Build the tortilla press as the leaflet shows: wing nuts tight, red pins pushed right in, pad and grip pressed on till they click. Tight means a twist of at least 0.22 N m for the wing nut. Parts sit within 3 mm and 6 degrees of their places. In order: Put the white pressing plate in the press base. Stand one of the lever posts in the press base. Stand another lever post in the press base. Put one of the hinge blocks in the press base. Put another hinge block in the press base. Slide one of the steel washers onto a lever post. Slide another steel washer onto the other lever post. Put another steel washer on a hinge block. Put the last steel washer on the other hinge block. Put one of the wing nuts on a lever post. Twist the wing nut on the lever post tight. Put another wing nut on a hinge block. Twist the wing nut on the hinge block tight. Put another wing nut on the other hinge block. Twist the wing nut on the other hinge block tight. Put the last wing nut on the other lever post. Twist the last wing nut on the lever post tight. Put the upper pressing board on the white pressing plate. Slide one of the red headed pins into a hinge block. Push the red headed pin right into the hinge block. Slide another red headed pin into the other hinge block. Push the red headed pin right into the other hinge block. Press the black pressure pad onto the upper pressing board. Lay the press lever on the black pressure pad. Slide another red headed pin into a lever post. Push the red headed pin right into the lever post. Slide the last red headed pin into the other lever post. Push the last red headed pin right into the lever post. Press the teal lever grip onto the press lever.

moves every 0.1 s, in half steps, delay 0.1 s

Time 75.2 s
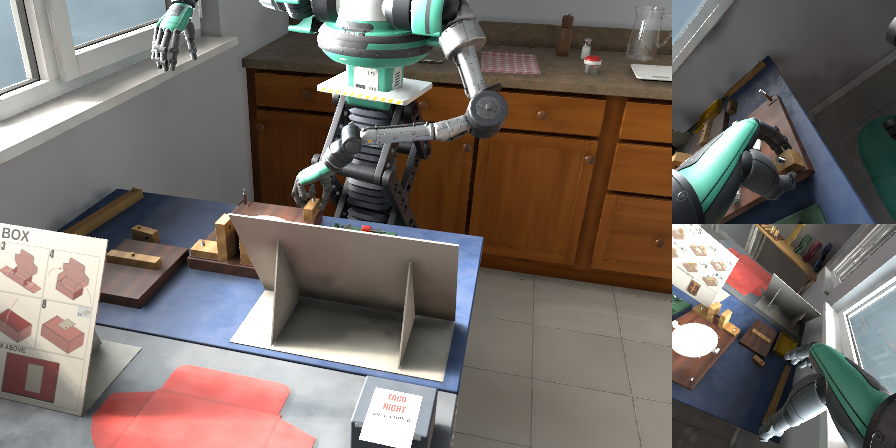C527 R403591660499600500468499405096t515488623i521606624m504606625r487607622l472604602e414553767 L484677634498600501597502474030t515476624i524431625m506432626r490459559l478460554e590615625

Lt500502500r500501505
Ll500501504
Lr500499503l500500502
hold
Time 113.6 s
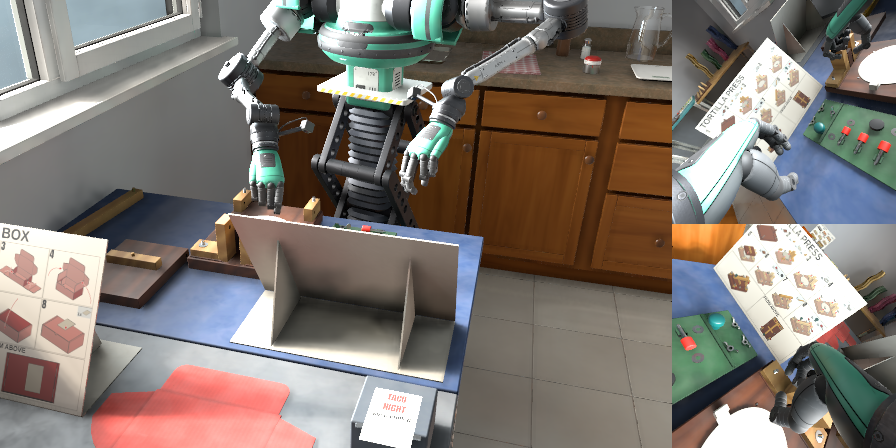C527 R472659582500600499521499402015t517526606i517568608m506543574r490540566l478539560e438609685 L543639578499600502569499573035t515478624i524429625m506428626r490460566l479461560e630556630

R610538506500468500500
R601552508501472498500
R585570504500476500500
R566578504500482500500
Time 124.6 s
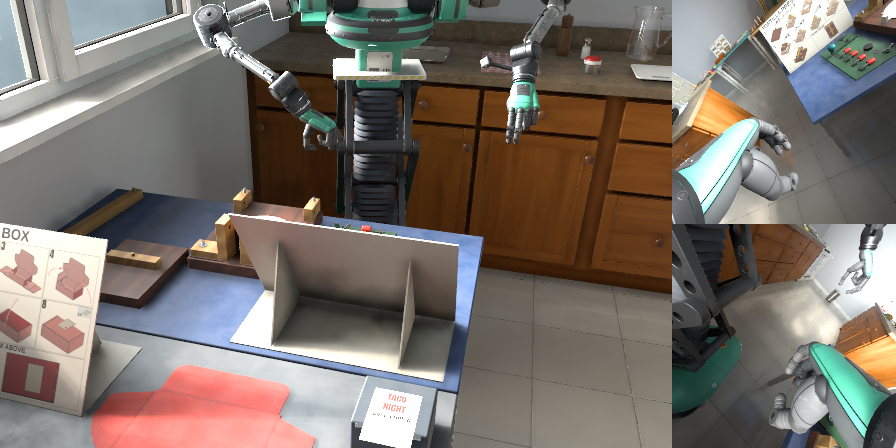C527 R491661680500600500600500501018t517524606i517570608m506543574r490540566l478539560e411584732 L614640656498600501521500598035t515478624i524429625m506428626r490460566l479461560e663557746

R499532502e499538502 L500532500e499524496
R501536498e500540500 L501536498e499528496
R500544500e501546498 L501544498e500534494
R500550500e501550498 L500552500e499538491
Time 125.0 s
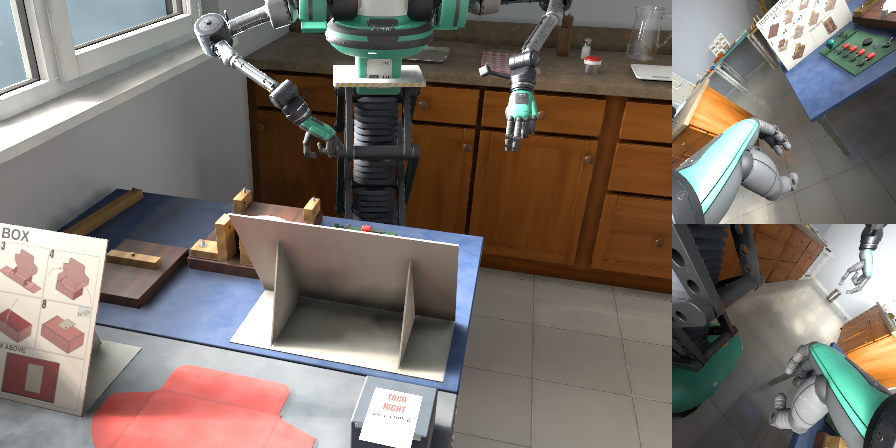C527 R491668680500600500600500501018t517524606i517570608m506543574r490540566l478539560e411593732 L614648656498600501521499598035t515478624i524429625m506428626r490460566l479461560e663563745

R499550502502500501500e499548497 L500550500e499536491
R500546500e499544496 L500544500e499532491
R500538500e497538497 L500538500e498528493
R500538500e497536497 L500538500e498526493
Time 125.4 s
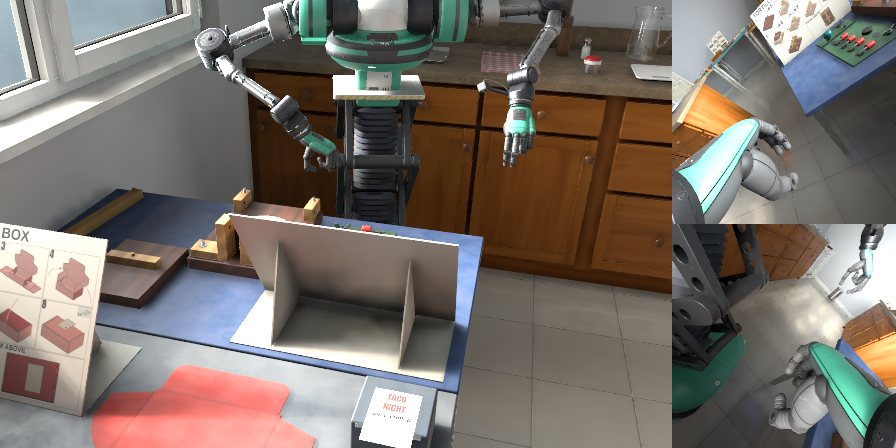C527 R491679680500600501600500501018t517524606i517570608m506543574r490540566l478539560e411603731 L614658656498600501521499598035t515478624i524429625m506428626r490460566l479461560e662571743

R499538502e497536497 L500538500502500501500e499526491
R500536500e497536497 L500536500e497524490
R500540500e498538495 L500540500e497526490
R500540500e496538494 L500540500e496526492
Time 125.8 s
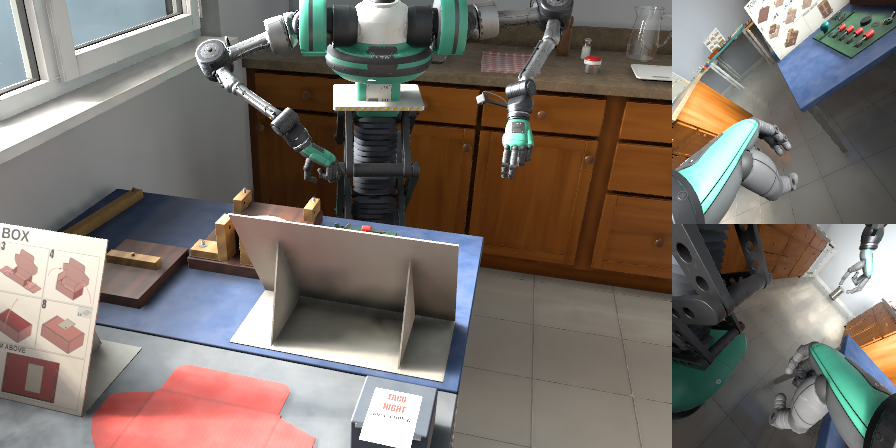C527 R491687680500600501600500501018t517524606i517570608m506543574r490540566l478539560e410611730 L614667657498600502521499598035t515478624i524429625m506428626r490460566l479461560e662576741

R500542500e496538494 L500542500e497528490
R500542500e496538494 L500542500e497526490
R500542500e496538492 L500544500e497528490
R500544500e496540492 L500546500e497530490
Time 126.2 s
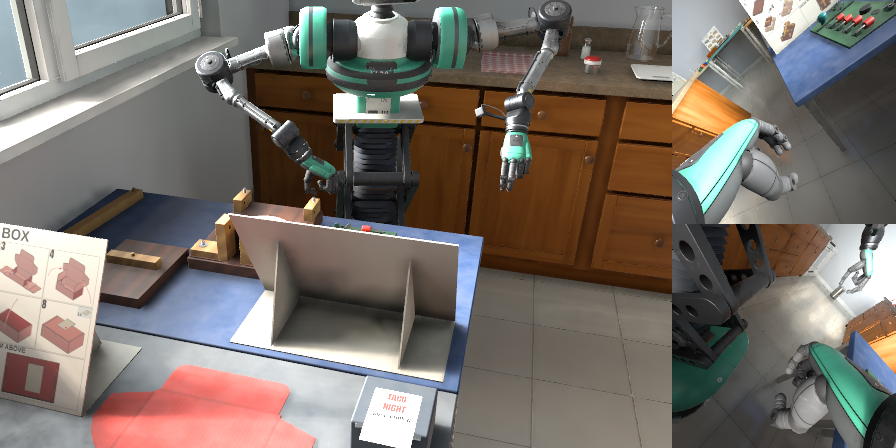C527 R491696681500600501600500501018t517524606i517570608m506543574r490540566l478539560e409619729 L615676657498600502521498598035t515478624i524429625m506428626r490460566l479461560e661582739

R500542500e496538492 L500542500e495528490
R502538501e496534492 L500538500e494524492
R500540500e497534490 L500538500e494528492
R500540500e495534490 L500540500e494528492
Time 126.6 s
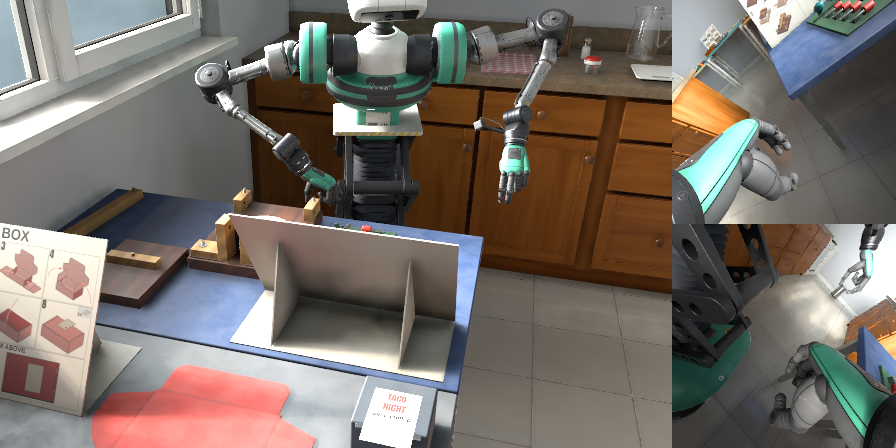C527 R491706680500600501600500501018t517524606i517570608m506543574r490540566l478539560e409627727 L614685657498600502521498598035t515478624i524429625m506428626r490460566l479461560e660588737

R500542500e495536490 L500544500e494530492
R500542500e495534490 L500542500e493530491
R500540500e496532488 L500540500e492528493
R500540500e496532488 L499540502e492528493
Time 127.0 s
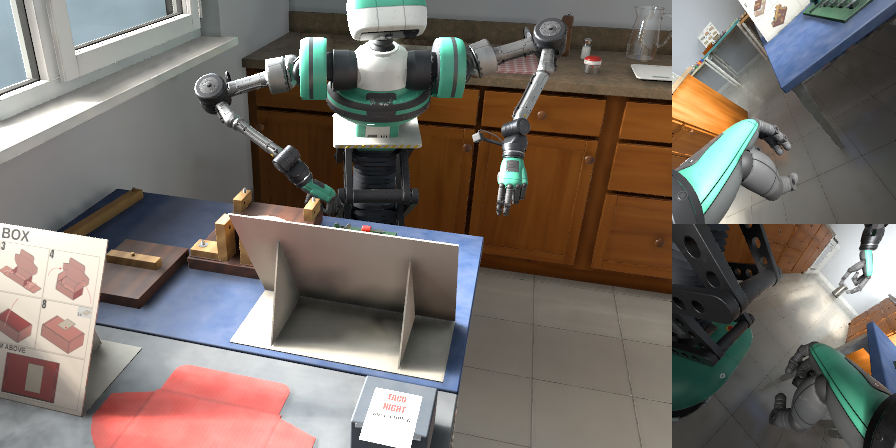C527 R491715680500600501600500501018t517524606i517570608m506543574r490540566l478539560e408634725 L615694656498600502521498598035t515478624i524429625m506428626r490460566l479461560e659594735

R500540500e496530488 L499540502e491530495
R500540500e496528486 L500538500e491530497
R500540500e495526483 L500540500e489530494
R500538500e495524483 L500550500503500499500e492536487
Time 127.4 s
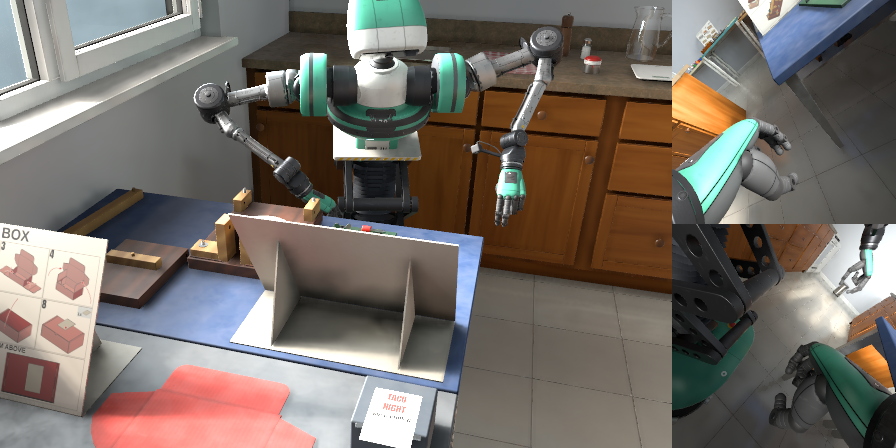C527 R491724680500600501600500501018t517524606i517570608m506543574r490540566l478539560e407640722 L614703657498600502521498598035t515478624i524429625m506428626r490460566l479461560e657601734

R500532500e495516483 L500556500504500499500e492536480
R500524500e496508482 L499550502506500500500e490528480
R501514498498500499500e498502487 L501534503e493520485
Re500500494 L500518500e498512493
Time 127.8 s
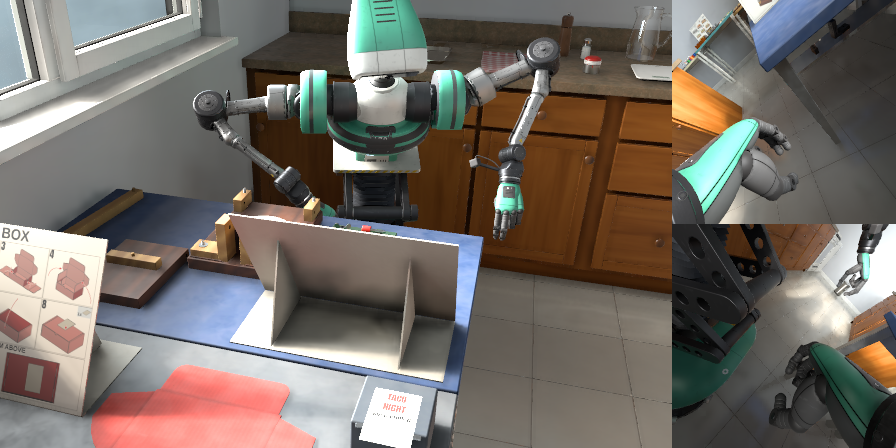C527 R491730680500600501600500501018t517524606i517570608m506543574r490540566l478539560e406642718 L614714657498600506521495598035t515478624i524429625m506428626r490460566l479461560e655607731

Le501506496
R499502502 L499502502502500501500
hold
hold
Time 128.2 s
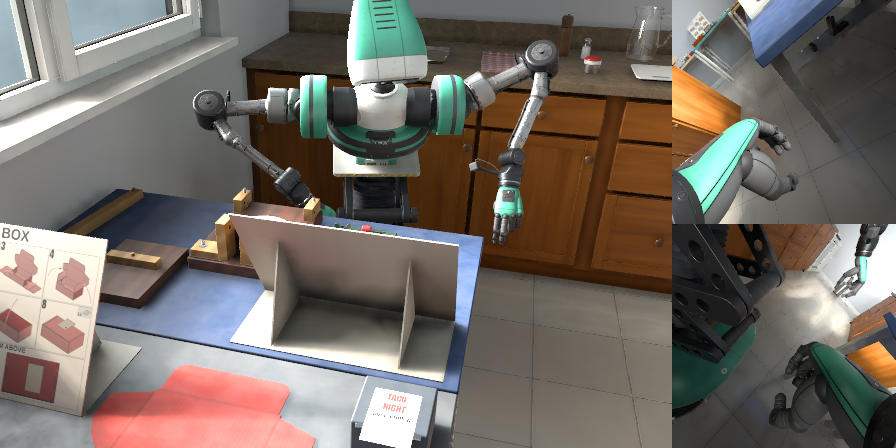C527 R491730680500600500600500501018t517524606i517570608m506543574r490540566l478539560e406642718 L614714657498600506521495598035t515478624i524429625m506428626r490460566l479461560e654607730

R500506500t500501500
R503528503500496500500t500502499i500498499
R504556506500494500500t500504499i500496499m500500497r500500497l501500498
R506584506500492500500t500501500i500499500m499500500r500499500l501500500 L500502500
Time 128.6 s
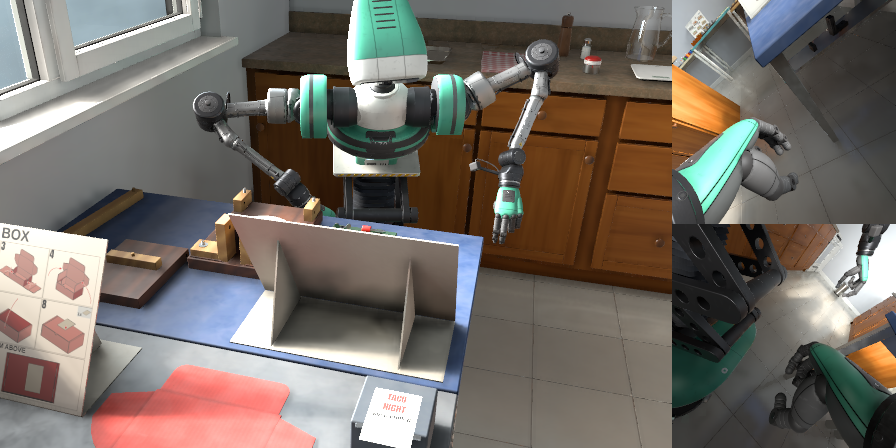C527 R492734681500600500600500503017t517525606i517569607m506543574r490540566l478539560e406649719 L615715657498600506521494598035t515478624i524429625m506428626r490460566l479461560e654607730

R508602507500488500500t500499501m500500501r500500501
R511610510500486500500l500500501
R511610510500488500500t500499500
R509610511500488500500
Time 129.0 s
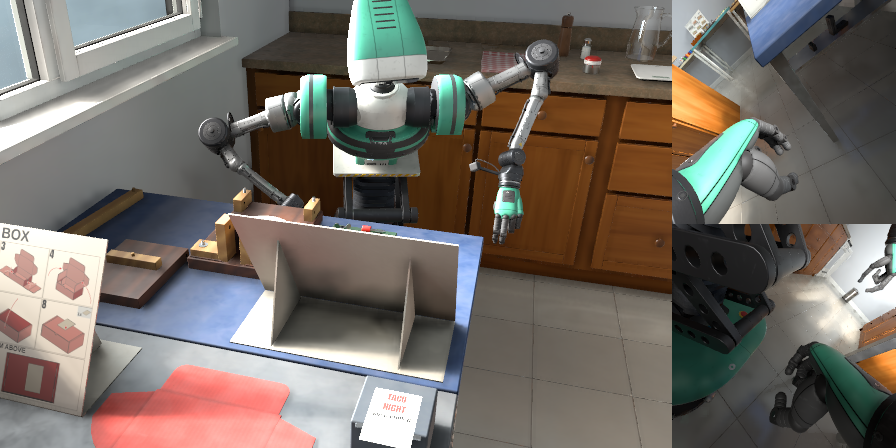C527 R494756682500600500599500511016t517525607i517569607m506543574r490540566l479539560e412670721 L614715657498600506521494598035t515478624i524429625m506428626r490460566l479461560e654607730

R509610510500488500500
R509610510499488502500
R511610510497486501500
R517602519498482499500
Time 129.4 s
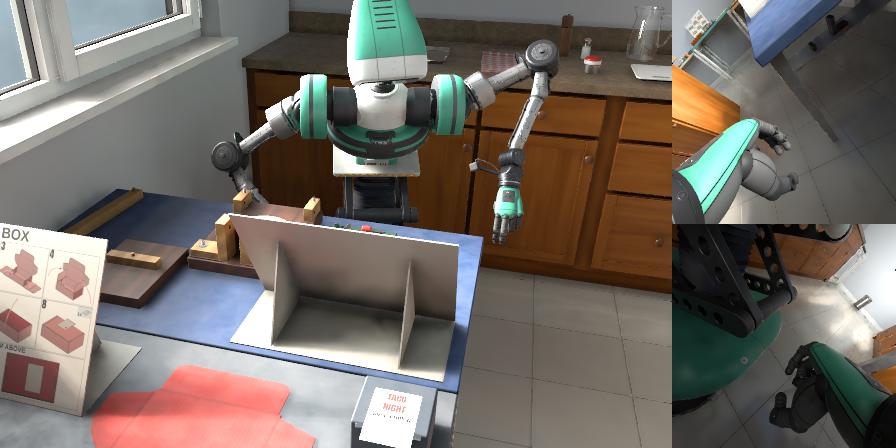C527 R496780684500600501598500520016t517525606i517569607m506543574r490540566l479539560e422687721 L614715657498600506521494598035t515478624i524429625m506428626r490460566l479461560e654607730

R525590526500480500500
R532574536500478500500
R537560545498474499500
R541546548498472499500
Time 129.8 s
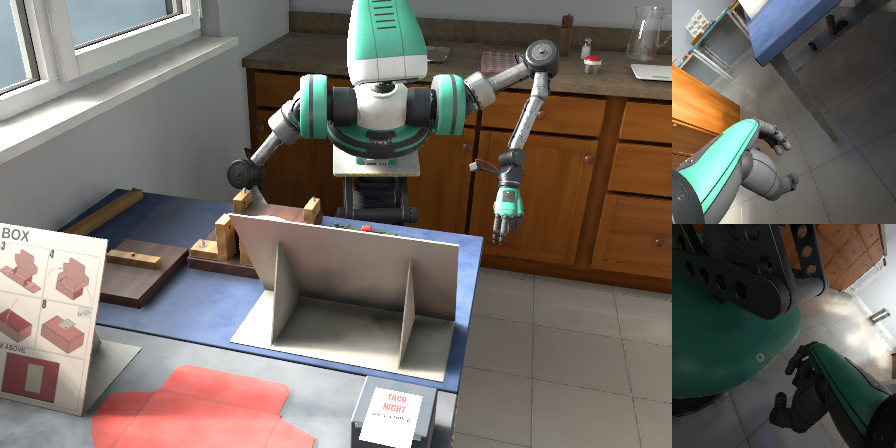C527 R502799691500600501594499535016t517525606i517569607m506543574r490540566l479539560e433698720 L615715657498600506521494598035t515478624i524429625m506428626r490460566l479461560e654607730

R541538548499472502500
R537532545499474502500
R533528539500478500500
R522518527500486500500
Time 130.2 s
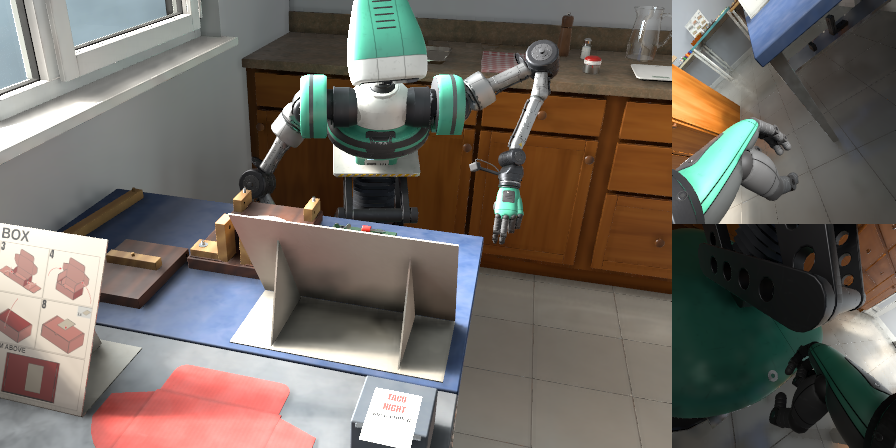C527 R510807700500600500584500554016t517525606i517569607m506543574r490540566l479539560e441704719 L615715657498600506521494598035t515478624i524429625m506428626r490460566l479461560e654607730

R512508515500494500500
R504502506500498500500
hold
hold
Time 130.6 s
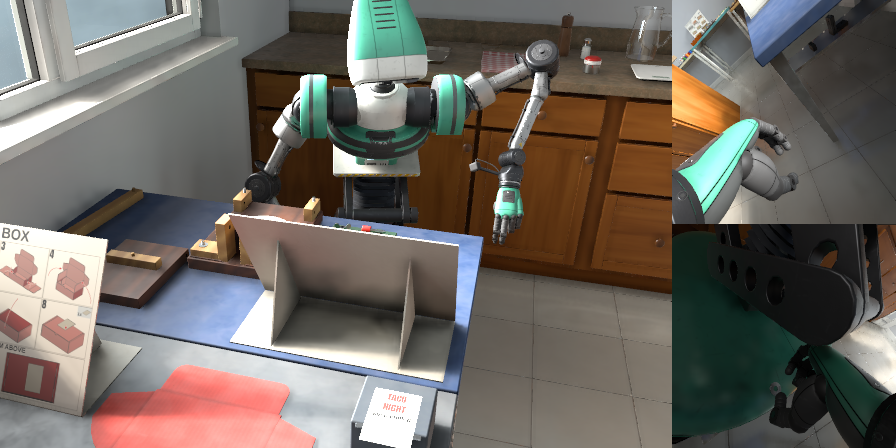C527 R512809703500600500582500558016t517525606i517569607m506543574r490540566l479539560e443704719 L615715657498600506521494598035t515478624i524429625m506428626r490460566l479461560e654607730

hold
hold
R501500498
R501504496
R503508497
